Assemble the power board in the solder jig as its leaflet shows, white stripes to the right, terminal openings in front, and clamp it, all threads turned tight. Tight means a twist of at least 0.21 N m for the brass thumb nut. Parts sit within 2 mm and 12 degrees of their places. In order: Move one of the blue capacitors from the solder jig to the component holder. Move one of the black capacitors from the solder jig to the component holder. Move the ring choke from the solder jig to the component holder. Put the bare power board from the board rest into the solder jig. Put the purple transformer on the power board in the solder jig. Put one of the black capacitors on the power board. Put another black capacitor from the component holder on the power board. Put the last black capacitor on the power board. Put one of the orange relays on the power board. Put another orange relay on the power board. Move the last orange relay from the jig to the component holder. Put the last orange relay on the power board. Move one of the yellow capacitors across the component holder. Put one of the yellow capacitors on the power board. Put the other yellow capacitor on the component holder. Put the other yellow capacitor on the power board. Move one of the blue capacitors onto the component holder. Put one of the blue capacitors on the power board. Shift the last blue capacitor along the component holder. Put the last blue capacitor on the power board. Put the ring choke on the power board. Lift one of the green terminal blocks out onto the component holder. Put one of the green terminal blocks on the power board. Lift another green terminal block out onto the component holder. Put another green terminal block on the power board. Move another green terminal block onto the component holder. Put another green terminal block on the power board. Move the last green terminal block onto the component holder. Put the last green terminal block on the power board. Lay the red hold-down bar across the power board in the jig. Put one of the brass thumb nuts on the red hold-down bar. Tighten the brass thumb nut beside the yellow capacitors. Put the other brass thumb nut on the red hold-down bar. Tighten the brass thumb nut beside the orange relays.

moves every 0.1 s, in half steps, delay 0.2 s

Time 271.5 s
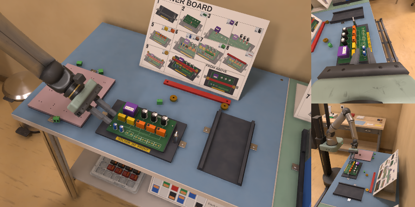C549 R473672386577556470458509410021e384566379

R445474544550546524500
R438484550548552526500
R434492551544556525500
R434502553540560527500
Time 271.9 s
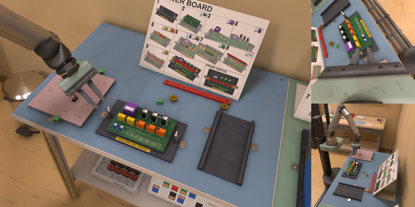C549 R460665396554580474426531441021e382556364

R434508553536562529500
R436518551532564530500
R438528548526564532500
R447538542520562530500
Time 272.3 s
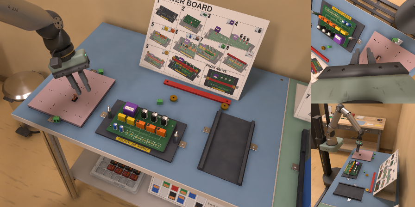C549 R448666406529593480405526484021e383556363

R457544533514556527500
R472542520509540521500
R487534507505526514500
R494524504501514508500
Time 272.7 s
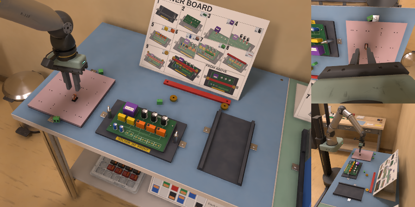C549 R437674415500599487405504531021e390561368

R498516502500506504500
R500510500
hold
hold
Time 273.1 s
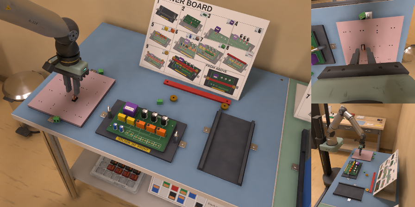C549 R436678415495599488407500537021e393563370

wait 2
R498508500
R498516500500498498500
R498526500
R500530500
